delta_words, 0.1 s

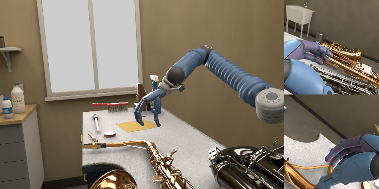R 22 289 1018, -13 98 -15, -97 -16 -19, 57, tips 14 5 144, 23 77 142, 6 77 142, -10 83 138. L 524 68 514, -69 49 54, 64 4 77, 116, tips 15 27 139, 23 -111 142, 6 -111 142, -11 -111 137. Camera 415, -1 16 99, 100 5 0

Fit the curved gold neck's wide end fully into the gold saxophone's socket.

R up 40 near 1 tipaway 4 cw 1 tipleft 8 open 1t500499500i500500500m500500501r500497500 L left 1
